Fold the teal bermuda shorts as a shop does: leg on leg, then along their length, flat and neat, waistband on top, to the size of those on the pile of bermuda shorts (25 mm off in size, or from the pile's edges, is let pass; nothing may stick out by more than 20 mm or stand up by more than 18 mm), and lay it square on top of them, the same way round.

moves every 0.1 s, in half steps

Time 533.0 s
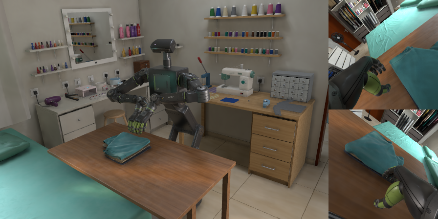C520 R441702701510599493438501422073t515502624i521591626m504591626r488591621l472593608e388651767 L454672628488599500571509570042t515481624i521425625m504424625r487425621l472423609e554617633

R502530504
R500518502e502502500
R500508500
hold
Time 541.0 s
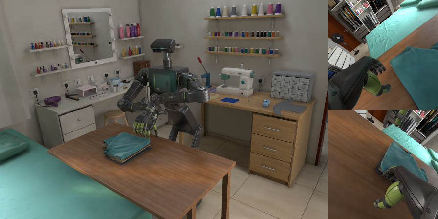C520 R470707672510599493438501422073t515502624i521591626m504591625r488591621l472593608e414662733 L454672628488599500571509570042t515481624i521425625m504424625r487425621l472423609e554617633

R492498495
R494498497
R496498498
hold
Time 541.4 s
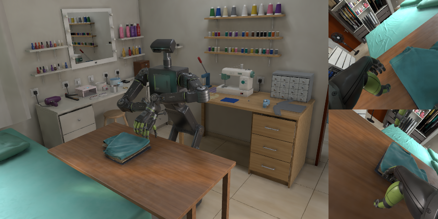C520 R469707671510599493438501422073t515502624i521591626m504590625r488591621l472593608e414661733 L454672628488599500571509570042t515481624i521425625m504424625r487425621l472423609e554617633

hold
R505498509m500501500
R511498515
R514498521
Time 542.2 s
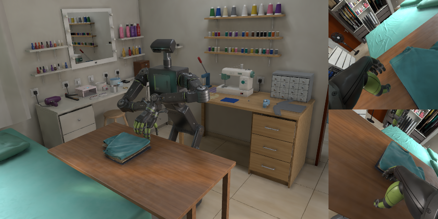C520 R471704677510599493438501422073t515502624i521591626m504591625r488591621l472593608e414663735 L454672628488599500571509570042t515481624i521425625m504424625r487425621l472423609e554617633

R472454523e469478507
R465452527e464478515
R465458529e466480519
R465464527
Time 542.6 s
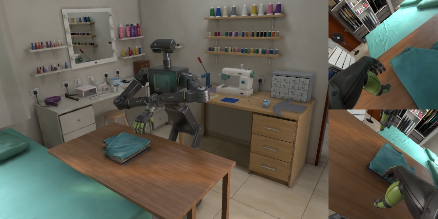C520 R464695682510599493438501422073t515502624i521591626m504591625r488591621l472593608e407658737 L454672628488599500571509570042t515481624i521425625m504424625r487425621l472423609e554617633

R464470522
R460474520
R456476518
R452480517502500502500
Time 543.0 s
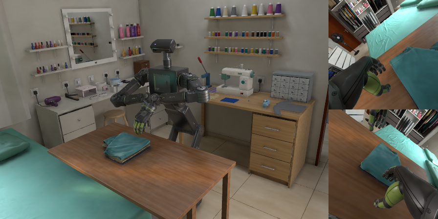C520 R455690685510599493438501422073t515502624i521591626m504591625r488591621l472593608e399655743 L454672628488599500571509570042t515481624i521425625m504424625r487425621l472423609e554617633

R450482515
R448484513e464472539
R451486511
R457490510
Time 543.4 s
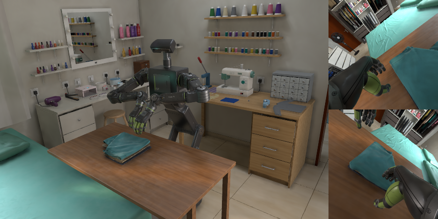C520 R444687688509599494438501422073t515502624i521591626m504591625r488591621l472593608e392650751 L454672628488599500571509570042t515481624i521425625m504424625r487425621l472423609e554617633

R463492508
R473496505
R483496504
R492498503
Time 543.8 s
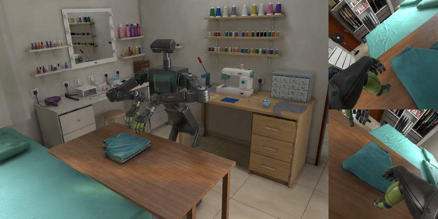C520 R439686688509599494438501422073t515502624i521591626m504591625r488591621l472593608e389647757 L454672628488599500571509570042t515481624i521425625m504424625r487425621l472423609e554617633

hold
hold
R494496501500500502500
R486494501
R476492502
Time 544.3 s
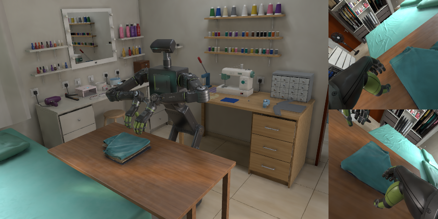C520 R437686688508599494438500422073t515502624i521591626m504591625r488591621l472593608e388647758 L454672628488599500571509570042t515481624i521425625m504424625r487425621l472423609e554617633

R466488501498498500500
R452484499498496502500
R442482498498496504500
R436480500498496502500
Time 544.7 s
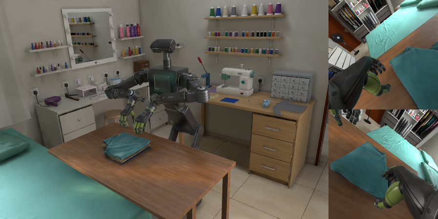C520 R429684687507599493439499421073t515502624i521591626m504591625r488591621l472593608e385643765 L454672628488599500571509570042t515481624i521425625m504424625r487425621l472423609e554617633

R434478499498496502500e481466546
R432478497498496502500e483466545
R432480497498496504500e488472541
R432480497498496504500e490476539
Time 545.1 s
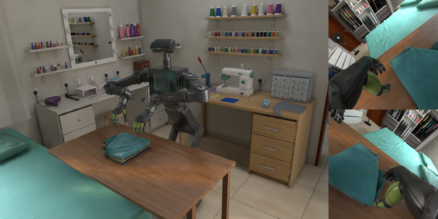C520 R413680686506599492442497419073t515502624i521591626m504591625r488591621l472593608e381636775 L454672628488599500571509570042t515481624i521425625m504424625r487425621l472423609e554617633

R432478497498496504500
R432478499498496502500
R434478499496496502500
R436480498496496502500
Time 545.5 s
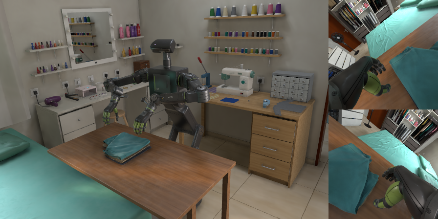C520 R398675685505599490445494417073t515502624i521591626m504591625r488591621l472593608e380631782 L454672628488599500571509570042t515481624i521425625m504424625r487425621l472423609e554617633

R440482498498496504500
R448484499
R460486498498498502500
R472488499
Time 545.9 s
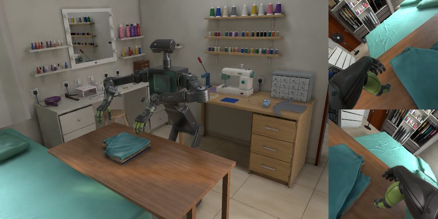C520 R386672684504599489447492416073t515502624i521591626m504591625r488591621l472593608e379629786 L454672628488599500571509570042t515481624i521425625m504424625r487425621l472423609e554617633

R484492500
R494496501
hold
hold
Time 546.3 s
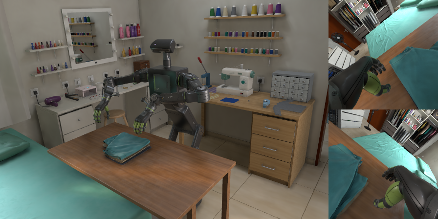C520 R384672684503599488447492416073t515502624i521591626m504591625r488591621l472593608e379629786 L454672628488599500571509570042t515481624i521425625m504424625r487425621l472423609e554617633

hold
hold
hold
R504498500
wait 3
R502500500500496502500
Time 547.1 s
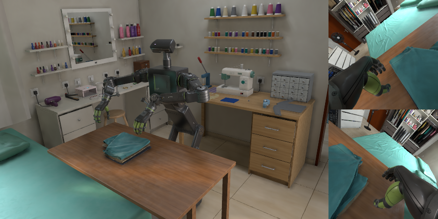C520 R384672684503599488447492416073t515502624i521591626m504591625r488591621l472593608e379629786 L454672628488599500571509570042t515481624i521425625m504424625r487425621l472423609e554617633

R500504500498492502500
R496510500496486502500
R492514497496482502500
R490520495496476502500
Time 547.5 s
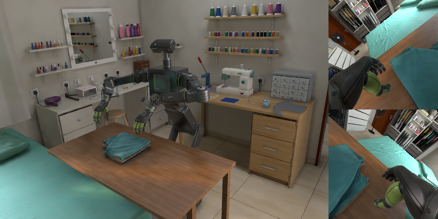C520 R383674683503599487455490411073t515502624i521591626m504591625r488591621l472593608e380629788 L454672628488599500571509570042t515481624i521425625m504424625r487425621l472423609e554617633

R489524493494470501500
R487526491492466503500
R487528491492464503500e500500500
R487528493492464503500
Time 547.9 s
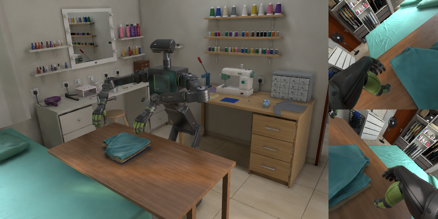C520 R381680681506598483478485404073t515502624i521591626m504591625r488591621l472593608e380630789 L454672628488599500571509570042t515481624i521425625m504424625r487425621l472423609e554617633

R485526490492464503500
R487530491494464503500
R485528490491464505500
R485528490491464505500
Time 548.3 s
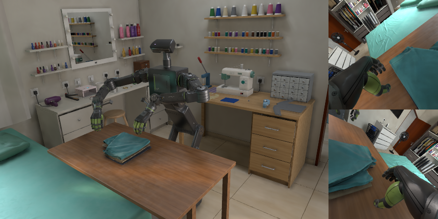C520 R378686679509598480501480402073t515502624i521591626m504591625r488591621l472593608e380633786 L454672628488599500571509570042t515481624i521425625m504424625r487425621l472423609e554617633

R487528491492464503500
R489528491492464503500
R487528491492464503500
R487528491493466505500
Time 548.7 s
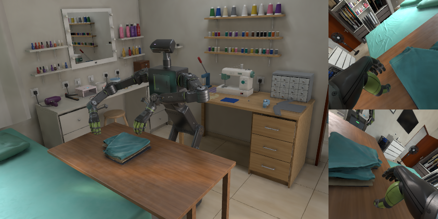C520 R374693676513596476530473408073t515502624i521591626m504591625r488591621l472593608e382641779 L454672628488599500571509570042t515481624i521425625m504424625r487425621l472423609e554617633

R489526493493468505500
R493520493494472503500
R494516495496478502500
R496510498496484502500
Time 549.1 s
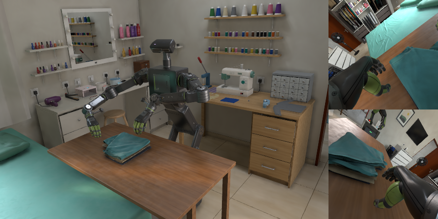C520 R372698674516595475548470418073t515502624i521591626m504591625r488591621l472593608e385646769 L454672628488599500571509570042t515481624i521425625m504424625r487425621l472423609e554617633

R496506500498490502500
R498502500
hold
hold
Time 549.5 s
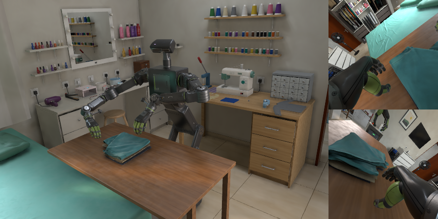C520 R371699674517595475552470420073t515502624i521591626m504591625r488591621l472593608e386646766 L454672628488599500571509570042t515481624i521425625m504424625r487425621l472423609e554617633

hold
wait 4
R508494501502498500500
R516490502504496500500
R526488501506492501500
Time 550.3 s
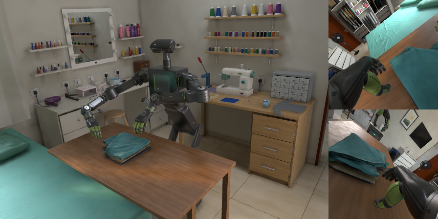C520 R372698674517596476553471420073t515502624i521591626m504591625r488591621l472593608e386646766 L454672628488599500571509570042t515481624i521425625m504424625r487425621l472423609e554617633

R532488501510490501500e495484491
R540488498514488501500
R542488498516486502500
R538492498518484500500
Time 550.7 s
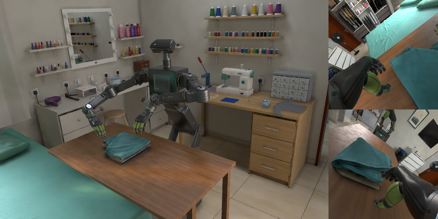C520 R380697674518598487560479423073t515502624i521591626m504591625r488591621l472593608e385642764 L454672628488599500571509570042t515481624i521425625m504424625r487425621l472423609e554617633

R528496501518484500500
R516504502514488501500
R508516503508494501500
R504524502
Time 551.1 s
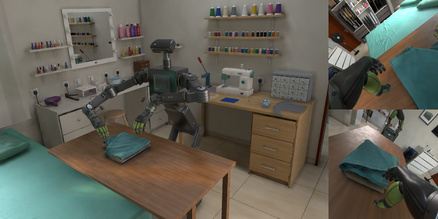C520 R384698674518598498567487427073t515502624i521591626m504591625r488591621l472593608e386641758 L454672628488599500571509570042t515481624i521425625m504424625r487425621l472423609e554617633

R502530502
R500528504
R500522504
R498516504
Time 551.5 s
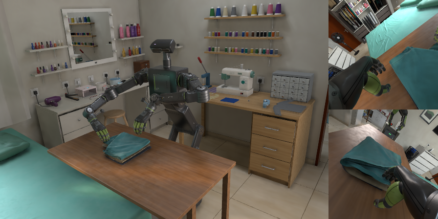C520 R384704675518598499567487427073t515502624i521591626m504591625r488591621l472593608e387644757 L454672628488599500571509570042t515481624i521425625m504424625r487425621l472423609e554617633

R498512504
R497508506
R500504504
Ri500499500
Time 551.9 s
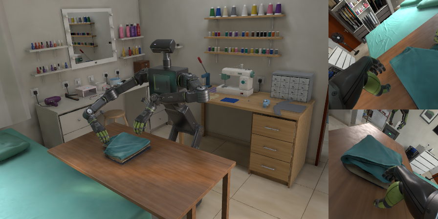C520 R383706675518598498567486427074t515502624i521591626m504592625r488591621l472593608e388645756 L454672628488599500571509570042t515481624i521425625m504424625r487425621l472423609e554617633

Rm500499500r499500500
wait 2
R502496502m500499500
R502490502
R500484502m500499500
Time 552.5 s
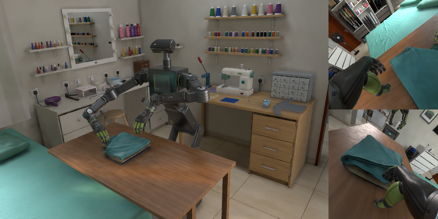C520 R383706675518598498567486427073t515502624i521591626m504591625r487591621l472593608e388645756 L454672628488599500571509570042t515481624i521425625m504424625r487425621l472423609e554617633

R500478502
R502474502
R502472500
R504474496
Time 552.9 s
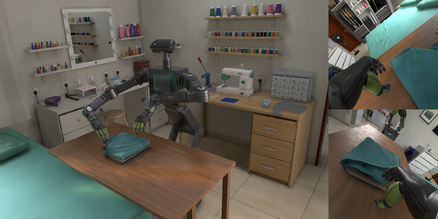C520 R383701675518598498567487427073t515502624i521590626m504590625r487591621l472593608e387643757 L454672628488599500571509570042t515481624i521425625m504424625r487425621l472423609e554617633

R507474491e497484490
R519476476
R530480457
R538484445
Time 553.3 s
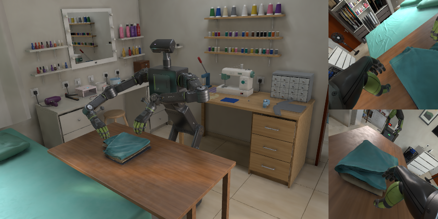C520 R386697670518598499567487427073t515502624i521590626m504590625r487591621l472593608e387641754 L454672628488599500571509570042t515481624i521425625m504424625r487425621l472423609e554617633

R538486441
R533492449
R526500458
R521510466
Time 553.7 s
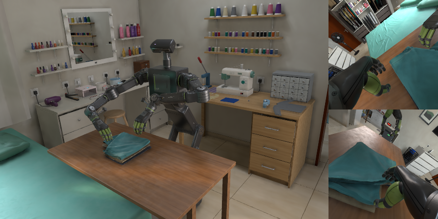C520 R393696658518598499567487427073t515502624i521590626m504590625r487591621l472593608e392640744 L454672628488599500571509570042t515481624i521425625m504424625r487425621l472423609e554617633

R519514470
R514518477
R507518487
R504518496
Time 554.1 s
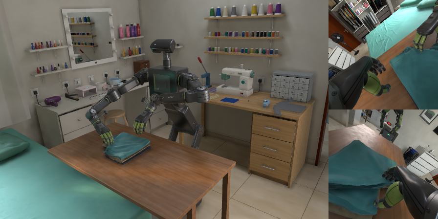C520 R396700653518598499567487427073t515502624i521590626m504590625r487591621l472593608e397641737 L454672628488599500571509570042t515481624i521425625m504424625r487425621l472423609e554617633

R502516504
R499516506
R497516508
R495514508
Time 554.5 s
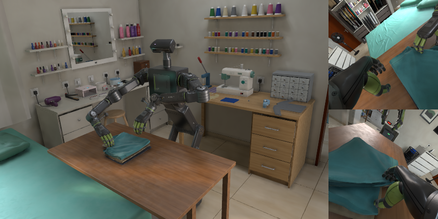C520 R396704653518598498567487427073t515502624i521590626m504590625r487591621l472593608e398643736 L454672628488599500571509570042t515481624i521425625m504424625r487425621l472423609e554617633

R495512508
R497512510
R497512510
hold
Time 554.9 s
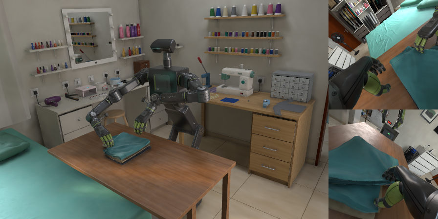C520 R395704654518598499567487427070t516505624i521590626m504590625r487591621l472593608e399643735 L455672628488599500571509570042t515481624i521425625m504424625r487425621l472423609e554617633

R499512508
Rt498496501
R499512508
Rt498495500
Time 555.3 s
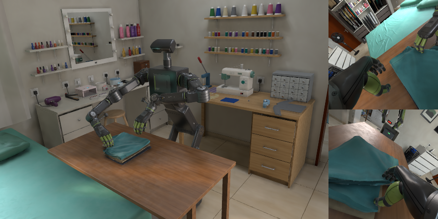C520 R395704654517598499567487427070t516506625i521590626m504590625r487591621l472593608e399643735 L454672628488599500571509570042t515481624i521425625m504424625r487425621l472423609e554617633

Rt497494499
R499510508
R499506508t497493499
R499498508
R499490508t497493499
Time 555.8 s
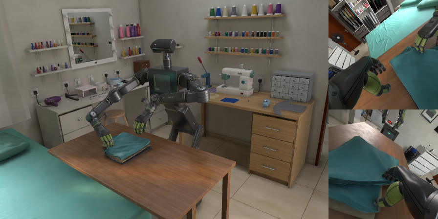C520 R395704654517598499567488427072t515503624i521590626m504590625r487591621l472593608e398643736 L454672628488599500571509570042t515481624i521425625m504424625r487425621l472423609e554617633

R499480508
R501472506t500499500e487486505
R501472506500498500500t501502501r500497500l501497501
R503476508500494500500t502508501i500498500m500498500r500494500l501495501
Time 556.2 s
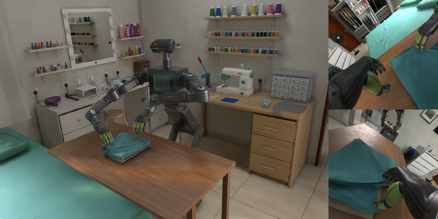C520 R395700655518598499567487427076t513499624i521590626m504590625r487591621l472592608e396641738 L454672628488599500571509570042t515481624i521425625m504424625r487425621l472423609e554617633

R508480521500490500500t502513501i500495500m500497500
R513482535498488500500t502518500i500492500m500495500
R515484550498486500500t500497500i500502500m500502500r500505500l499505499
R518488558500486498500t500492499
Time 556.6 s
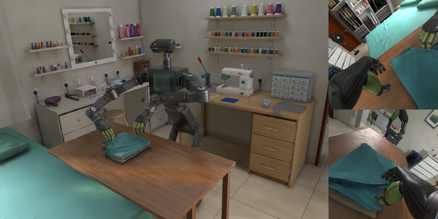C520 R397696661517598500573487433057t516514625i521585626m504587625r487586622l473589609e391641745 L454672628488599500571509570042t515481624i521425625m504424625r487425621l472423609e554617633

R518490558500488498500l500504499
R519494556500488500500e479498544
R519498554500486500500
R517500552500486500500
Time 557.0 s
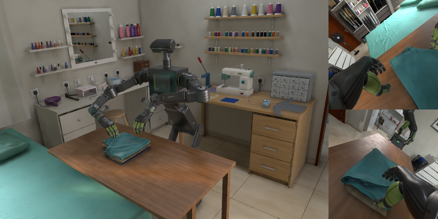C520 R400695673518598501579487441072t515503624i521590626m504591625r487591621l472593608e386641756 L454672628488599500571509570042t515481624i521425625m504424625r487425621l472423609e554617633

R517504552502488498500
R517506552502488498500
R517510548500486500500
R514512542500488500500
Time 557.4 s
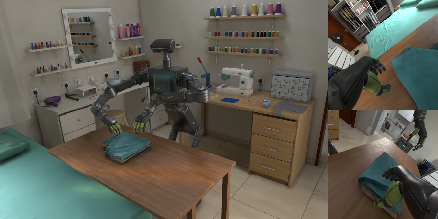C520 R404697684518598503585487449072t515503624i521590626m504591625r487591621l473593608e385642764 L454672628488599500571509570042t515481624i521425625m504424625r487425621l472423609e554617633

R507514531500490500500
R500512520500490500500
R497512512
R497514508
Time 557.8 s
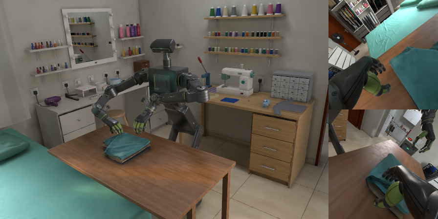C520 R404700688517598505588487454072t515503624i521590626m504591625r487591621l473593608e385643766 L454672628488599500571509570042t515481624i521425625m504424625r487425621l472423609e554617633

R495516506
R496516504
R496514504
R498510502
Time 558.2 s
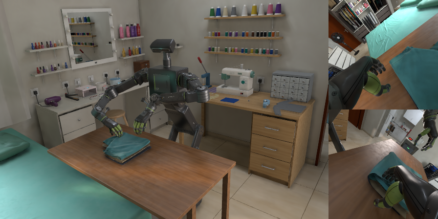C520 R403704689517598505588487454072t515503624i521590626m504591625r487591621l473593608e385645766 L454672628488599500571509570042t515481624i521425625m504424625r487425621l472423609e554617633

R500508502
R500506500
hold
hold
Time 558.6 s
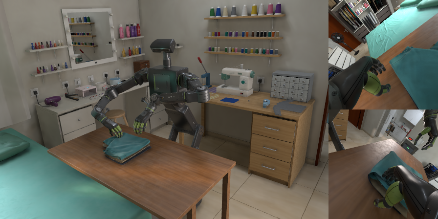C520 R402705689518598504588486454072t515503624i521590626m504591625r487591621l473593608e386646766 L454672628488599500571509570042t515481624i521425625m504424625r487425621l472423609e554617633

R502494502
R502484502r501500500e494488499
R502472502m499499501e492482501
R500462502
